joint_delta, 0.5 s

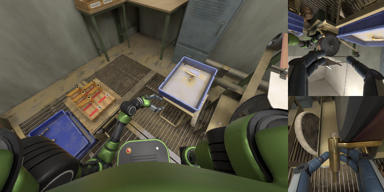R joints 97 0 99 56 -107 32, 193 -651 503, 49 -47 -74, -68 -73 2, 20, tips 0 -23 144, 12 16 147, -12 14 146. L joints -30 -9 125 28 -47 -128, 397 -145 693, -6 -94 -35, 100 -5 -3, 51, tips 0 35 145, 12 -34 146, -12 -33 147. Torso joints 292. Base. Head -4 58. Camera 100 -7 1284, 53 -4 -85, -7 -100 0

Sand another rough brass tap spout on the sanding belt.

R504496516502492503485t500528489i500473487m500473485 L500500500501500499501t500501500i500499500m500500500 B500500500 E500500
